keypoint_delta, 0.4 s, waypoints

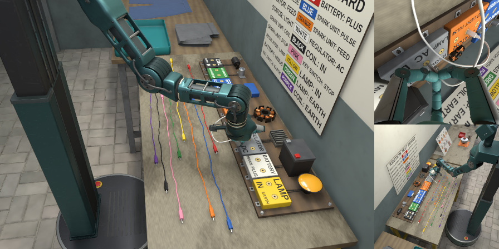R 240 682 774, 50 66 56, 43 -75 50, 1, tips 0 -5 133, 10 6 137, -9 5 137. Base. Camera 755, 2 65 76, 100 -3 0

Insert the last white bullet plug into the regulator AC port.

R500507500500499501496506497t500508495i483490485m518490484
